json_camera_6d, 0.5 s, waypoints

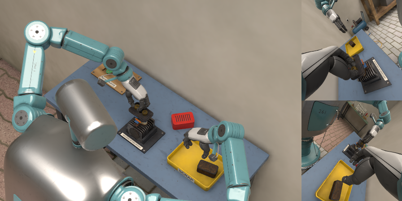R 161 176 1779, -1 62 78, -75 -52 40, 53, tips 15 13 125, 21 81 125, 4 80 126. L -54 23 1922, -1 62 78, -86 -41 31, 12, tips 15 -32 124, 21 -59 125, 4 -60 125. Base. Camera 1680, 1 -63 -78
{"right": {"position": [0.161, 0.176, 1.779], "rotation": [-0.656, 0.585, -0.477, -0.755, -0.521, 0.399], "gripper": 0.053, "thumb": [0.015, 0.013, 0.125], "index": [0.021, 0.081, 0.125], "middle": [0.004, 0.080, 0.126]}, "left": {"position": [-0.054, 0.023, 1.922], "rotation": [-0.510, 0.671, -0.538, -0.860, -0.407, 0.307], "gripper": 0.012, "thumb": [0.015, -0.032, 0.124], "index": [0.021, -0.059, 0.125], "middle": [0.004, -0.060, 0.125]}, "base": [0.000, 0.000, 0.000]}

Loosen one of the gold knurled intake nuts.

{"right": {"position": [0.161, 0.177, 1.780], "rotation": [-0.656, 0.585, -0.477, -0.755, -0.520, 0.400], "gripper": 0.053, "thumb": [0.015, 0.012, 0.125], "index": [0.021, 0.081, 0.125], "middle": [0.004, 0.081, 0.126]}, "left": {"position": [-0.052, 0.022, 1.921], "rotation": [0.136, 0.771, -0.623, -0.991, 0.098, -0.095], "gripper": 0.000, "thumb": [0.017, -0.046, 0.119], "index": [0.020, -0.050, 0.122], "middle": [0.004, -0.054, 0.122]}, "base": [0.000, 0.000, 0.000]}
